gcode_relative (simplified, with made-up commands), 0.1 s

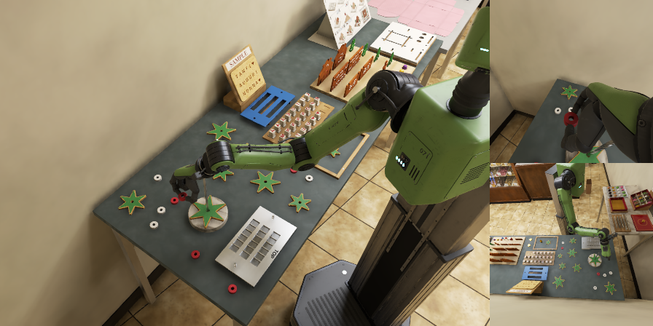R 598 -331 197, 28 24 -93, 44 -89 -10, 13, tips 17 26 107, 18 64 108, 6 44 69, -10 42 61. Base. Camera 702 373 1159, -26 -60 -76, -92 39 1

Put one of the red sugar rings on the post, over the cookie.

G91 G1 X-13.6 Y-8.3 Z12.2 A-1.0 B-0.2 C-2.0 S10.8
